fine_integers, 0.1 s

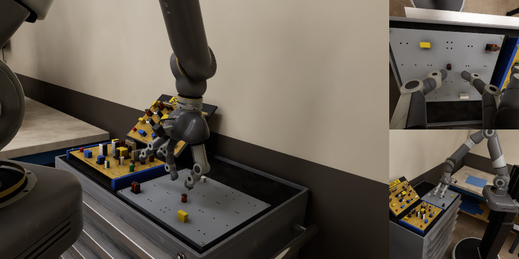R 498 -124 67, 4 7 -100, 49 87 7, 32, tips 0 -28 176, 30 124 157, 0 26 178, -30 124 157. Base. Camera -177 -329 378, 93 25 -26, 27 -96 5
49792,-12390,6651,7850,30205,1133,3155,0,-2840,17552,3034,12392,15750,0,2646,17800,-3034,12441,15715,0,0,0

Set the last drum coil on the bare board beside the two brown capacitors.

49302,-13342,5040,7854,30230,1033,3126,0,-2771,17543,3034,12511,15732,0,2620,17793,-3034,12450,15706,3,-1,-2
